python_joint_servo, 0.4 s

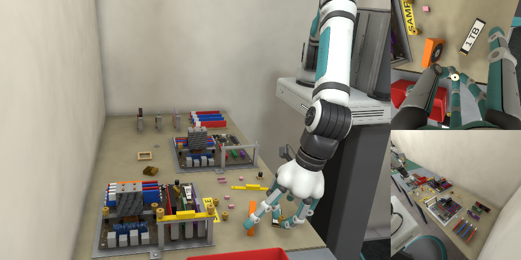R joints -62 44 92 -20 45 -50, 385 490 855, 22 -11 -97, -58 79 -22, 12, tips 0 -14 147, 94 -30 144, 7 11 147, -9 12 146, -100 -32 140. Torso joints 673. Base. Camera 706 1086 1332, -18 -91 -38, -98 18 1
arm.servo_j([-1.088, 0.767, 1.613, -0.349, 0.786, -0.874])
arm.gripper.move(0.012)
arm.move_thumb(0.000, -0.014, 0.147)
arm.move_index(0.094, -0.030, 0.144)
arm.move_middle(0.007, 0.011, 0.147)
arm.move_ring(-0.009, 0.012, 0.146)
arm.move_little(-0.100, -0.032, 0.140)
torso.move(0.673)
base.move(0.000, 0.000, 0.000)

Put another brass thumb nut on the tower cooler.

arm.servo_j([-1.012, 0.516, 1.824, -0.339, 0.808, -0.964])
arm.gripper.move(0.000)
arm.move_thumb(0.000, -0.007, 0.143)
arm.move_middle(0.003, 0.006, 0.144)
arm.move_ring(-0.006, 0.007, 0.143)
